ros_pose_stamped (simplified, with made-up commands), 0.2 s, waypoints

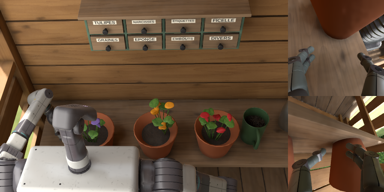R 440 -30 658, 63 47 -62, -56 83 7, 50, tips 0 -34 146, 12 33 147, -12 33 147. L 578 236 660, -29 -56 -77, -95 29 14, 112, tips 0 65 145, 12 -63 147, -12 -64 147. Camera -469 -264 2260, 62 6 -78, 3 -100 -5
right_pose: {position: {x: 0.4396, y: -0.0295, z: 0.6583}, orientation: {x: -0.249, y: 0.865, z: 0.156, w: 0.407}}
right_gripper: {position: 0.0504}
right_thumb: {thumb_x: 0.0000, thumb_y: -0.0345, thumb_z: 0.1457}
right_index: {index_x: 0.0115, index_y: 0.0330, index_z: 0.1471}
right_middle: {middle_x: -0.0115, middle_y: 0.0331, middle_z: 0.1470}
left_pose: {position: {x: 0.5783, y: 0.2362, z: 0.6598}, orientation: {x: 0.580, y: -0.742, z: 0.141, w: 0.305}}
left_gripper: {position: 0.1115}
left_thumb: {thumb_x: 0.0000, thumb_y: 0.0651, thumb_z: 0.1453}
left_index: {index_x: 0.0115, index_y: -0.0635, index_z: 0.1468}
left_middle: {middle_x: -0.0115, middle_y: -0.0636, middle_z: 0.1468}

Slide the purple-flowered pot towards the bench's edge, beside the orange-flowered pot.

right_pose: {position: {x: 0.4360, y: -0.0275, z: 0.6649}, orientation: {x: -0.257, y: 0.867, z: 0.159, w: 0.397}}
right_gripper: {position: 0.0554}
right_thumb: {thumb_x: 0.0000, thumb_y: -0.0382, thumb_z: 0.1457}
right_index: {index_x: 0.0115, index_y: 0.0367, index_z: 0.1471}
right_middle: {middle_x: -0.0115, middle_y: 0.0368, middle_z: 0.1470}
left_pose: {position: {x: 0.5794, y: 0.2397, z: 0.6613}, orientation: {x: 0.572, y: -0.749, z: 0.133, w: 0.308}}
left_gripper: {position: 0.1140}
left_thumb: {thumb_x: 0.0000, thumb_y: 0.0657, thumb_z: 0.1454}
left_index: {index_x: 0.0115, index_y: -0.0653, index_z: 0.1468}
left_middle: {middle_x: -0.0115, middle_y: -0.0654, middle_z: 0.1468}
